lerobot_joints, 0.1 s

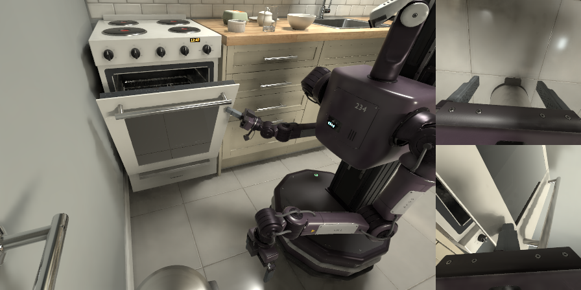R joints -45 -7 12 136 17 23 3, 385 -388 633, 80 -44 41, 49 87 -1, 0. L joints 6 2 -15 94 3 -98 14, 480 146 324, 5 4 -100, -3 100 4, 110. Torso joints 287. Camera 758 446 1091, -29 -75 -59, -94 35 3
{"right_j1.pos": -44.5, "right_j2.pos": -7.0, "right_j3.pos": 11.6, "right_j4.pos": 135.9, "right_j5.pos": 17.0, "right_j6.pos": 22.7, "right_j7.pos": 2.8, "right_grip.pos": 0, "left_j1.pos": 6.4, "left_j2.pos": 1.7, "left_j3.pos": -15.2, "left_j4.pos": 94.2, "left_j5.pos": 2.9, "left_j6.pos": -97.7, "left_j7.pos": 13.8, "left_grip.pos": 100, "t1.pos": 287.2}

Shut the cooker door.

{"right_j1.pos": -40.2, "right_j2.pos": -6.7, "right_j3.pos": 16.7, "right_j4.pos": 135.7, "right_j5.pos": 18.8, "right_j6.pos": 19.3, "right_j7.pos": 5.2, "right_grip.pos": 5, "left_j1.pos": 6.4, "left_j2.pos": 1.7, "left_j3.pos": -15.1, "left_j4.pos": 94.1, "left_j5.pos": 2.9, "left_j6.pos": -97.6, "left_j7.pos": 13.8, "left_grip.pos": 100, "t1.pos": 287.7}
